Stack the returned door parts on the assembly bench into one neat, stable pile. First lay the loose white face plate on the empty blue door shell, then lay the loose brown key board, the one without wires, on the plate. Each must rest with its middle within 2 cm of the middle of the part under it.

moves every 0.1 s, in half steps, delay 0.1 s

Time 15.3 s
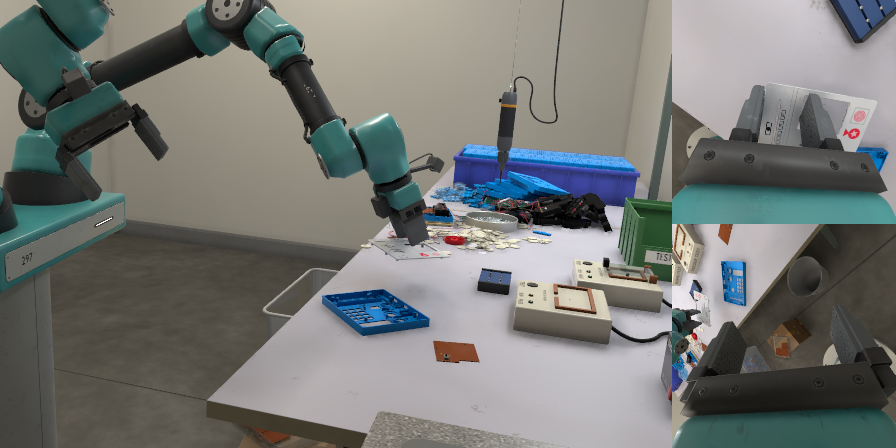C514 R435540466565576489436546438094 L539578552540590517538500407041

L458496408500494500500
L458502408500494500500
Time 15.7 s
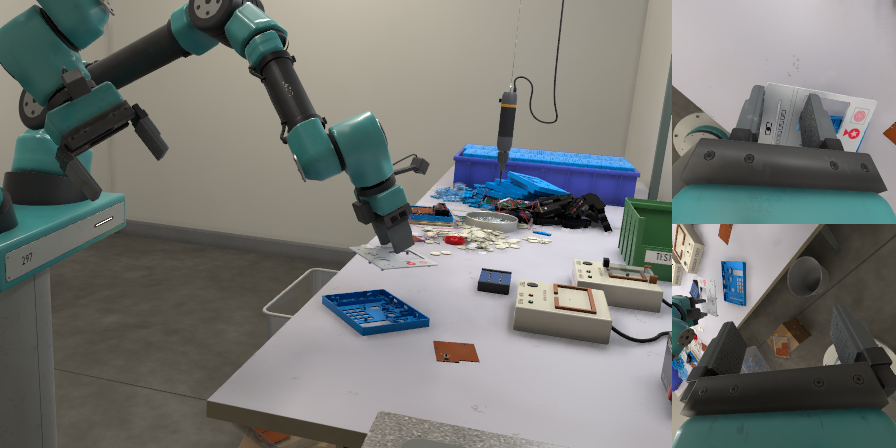C514 R435540466565575489436546438094 L530577532540590518542500409041

L472518436500496500500
L480522456
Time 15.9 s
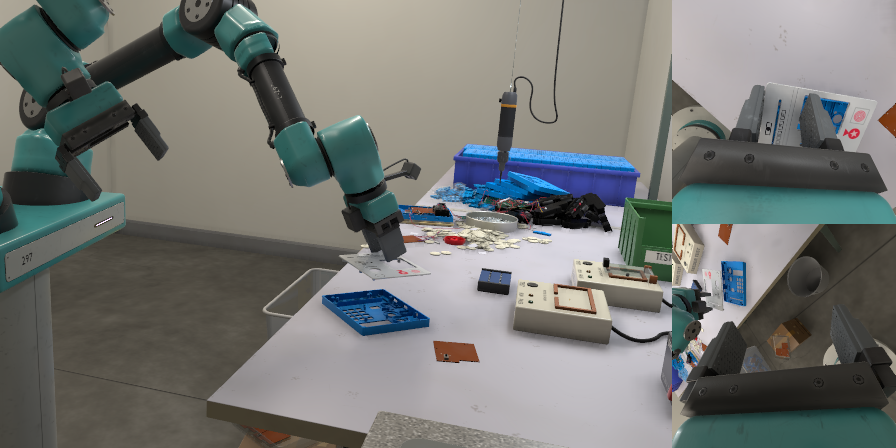C514 R435540466565575489436546438094 L526578523540590519544500410041

L488524474
L496514490
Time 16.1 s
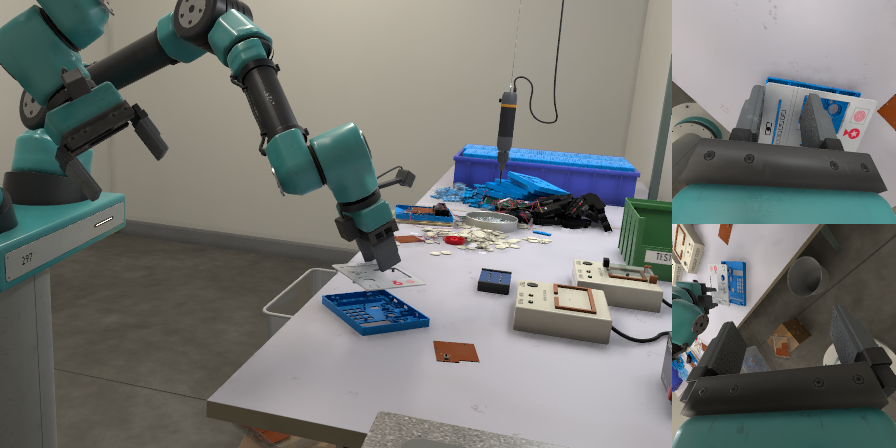C514 R435540466565575489436546438094 L523581517539590520545500410041

hold
L500500500
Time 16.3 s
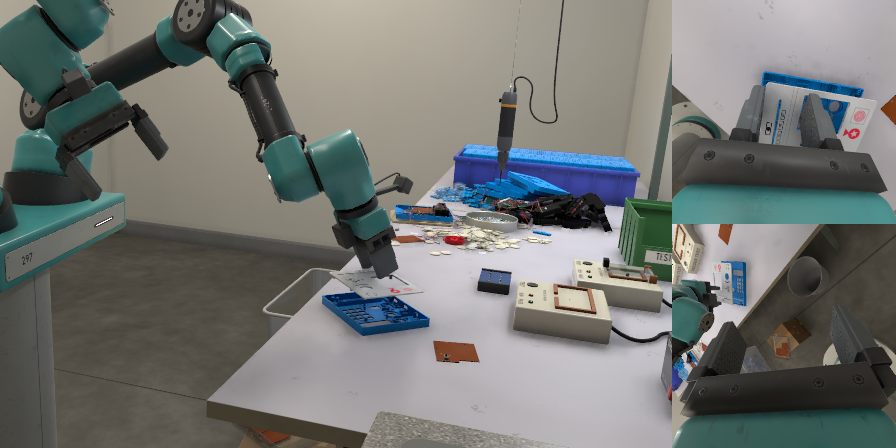C514 R435540466565575489436546438094 L523583516539590520544500410041

hold
L500502500
L502512500
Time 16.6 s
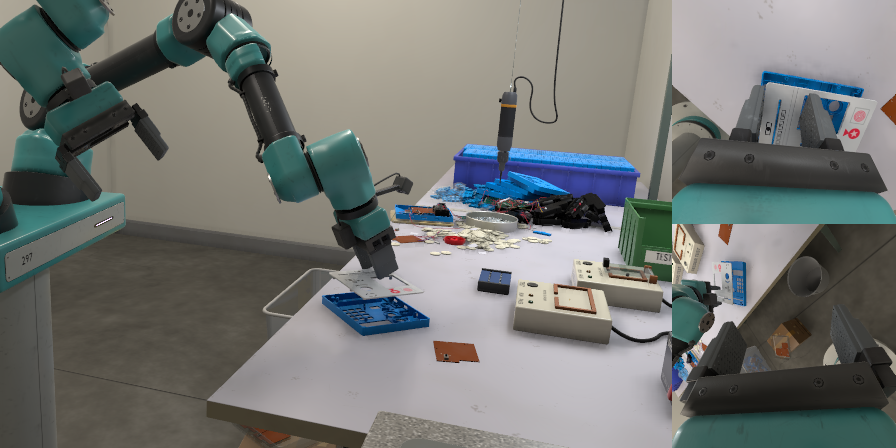C514 R435540466565575489436546438094 L523583516539590520544500410041

L504524498500498500500
L504528498
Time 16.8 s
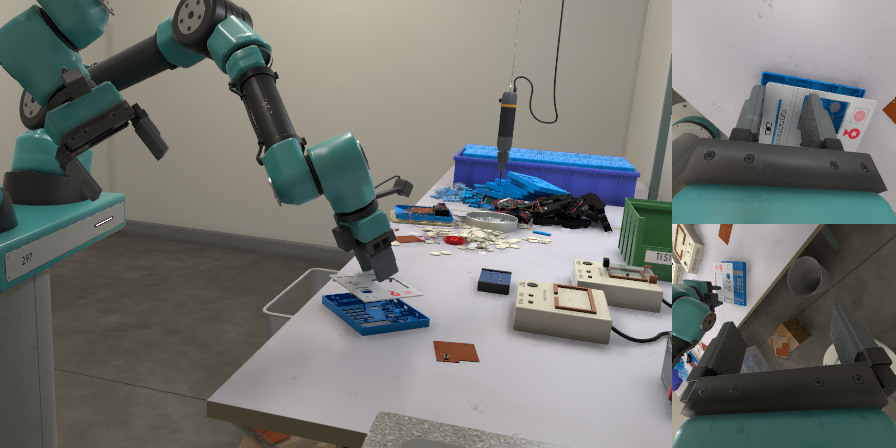C514 R435540466565575489436546438094 L523584516539590520545500411041

L502528498
L500524500
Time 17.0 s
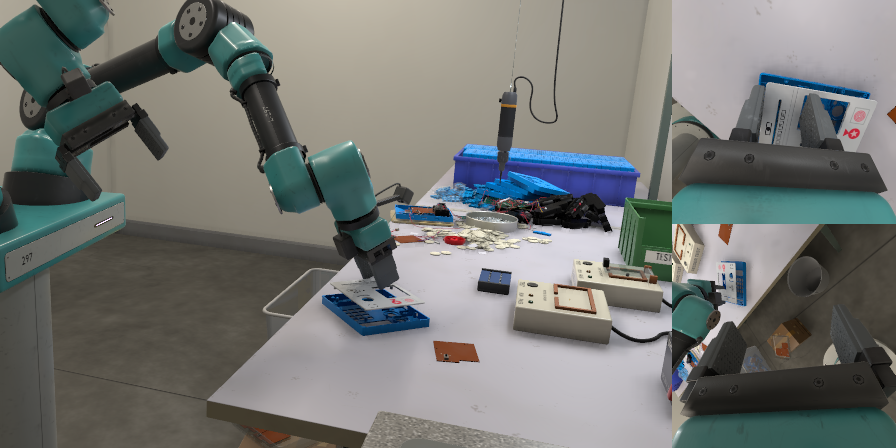C514 R435540466565575489436546438094 L524587515539590520545500411041

L500518500
L500512500
